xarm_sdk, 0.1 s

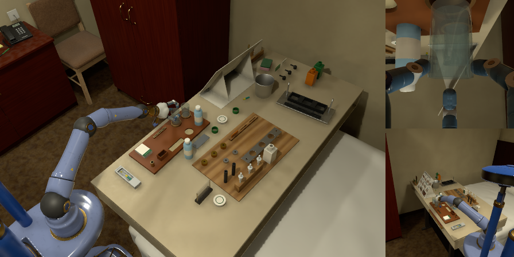R 855 104 992, 83 -10 -54, 38 82 43, 45, tips 0 -34 147, 30 19 147, -19 11 143. Base. Camera -44 -918 2332, 47 47 -74, 67 -74 -5
arm.set_servo_cartesian([854.8, 104.5, 991.7, 141.8, 46.5, 125.6])
arm.set_gripper_position(272)
arm.move_thumb(0.0, -34.3, 146.7)
arm.move_index(29.9, 19.5, 146.9)
arm.move_middle(-19.2, 11.0, 143.4)
base.move(0.0, 0.0, 0.0)

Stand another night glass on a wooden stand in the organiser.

arm.set_servo_cartesian([853.7, 105.2, 987.4, 141.7, 46.5, 125.5])
arm.set_gripper_position(184)
arm.move_thumb(0.0, -25.9, 144.5)
arm.move_index(21.9, 9.5, 143.9)
arm.move_middle(-19.3, 11.0, 143.4)
base.move(0.0, -0.1, 0.0)
